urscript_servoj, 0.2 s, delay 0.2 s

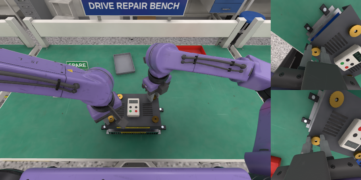R joints 96 38 94 119 -44 -116 -93, 395 -76 132, 0 0 -100, -54 84 0, 23. L joints 157 27 47 139 -29 -62 124, 296 94 132, 0 0 -100, 55 -84 0, 23. Torso joints 721. Base. Head 0 56. Camera 123 0 575, 56 0 -83, 0 -100 0
servoj([1.6731, 0.6624, 1.6352, 2.0761, -0.7695, -2.0187, -1.6244]) # right
rq_move(192) # right
servoj([2.7321, 0.4677, 0.8240, 2.4284, -0.5064, -1.0876, 2.1604]) # left
rq_move(192) # left
set_torso([0.721])
set_base([0.000, 0.000, 0.0000])
set_head([0.0003, 0.9694])

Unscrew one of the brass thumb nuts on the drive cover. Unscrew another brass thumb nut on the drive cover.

servoj([1.8209, 0.6614, 1.4868, 2.0742, -0.7670, -1.8686, -0.9646]) # right
rq_move(162) # right
servoj([2.5293, 0.6048, 0.9721, 2.4281, -0.6345, -1.2728, 1.6029]) # left
rq_move(162) # left
set_base([0.000, 0.000, -0.0005])
set_head([-0.0008, 0.9689])
